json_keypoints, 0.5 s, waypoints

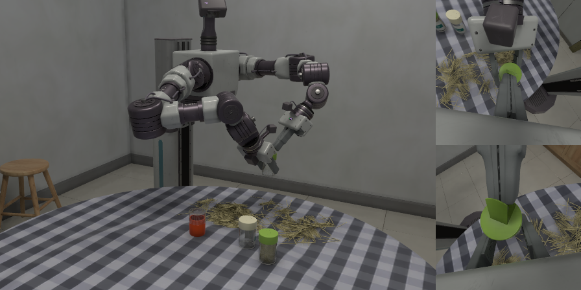R 414 -264 110, 20 65 -73, 96 -29 0, 42. L 422 -264 176, -44 -51 -74, -75 66 0, 0. Camera 801 -1477 546, -41 87 -27, 90 43 2
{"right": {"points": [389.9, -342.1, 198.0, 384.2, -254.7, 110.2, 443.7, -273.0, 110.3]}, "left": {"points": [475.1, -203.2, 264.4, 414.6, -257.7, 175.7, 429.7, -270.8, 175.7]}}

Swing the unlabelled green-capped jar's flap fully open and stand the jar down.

{"right": {"points": [390.0, -341.9, 198.1, 388.7, -255.9, 110.2, 439.4, -271.5, 110.3]}, "left": {"points": [454.5, -219.8, 266.3, 395.1, -272.9, 176.1, 410.3, -286.2, 176.2]}}
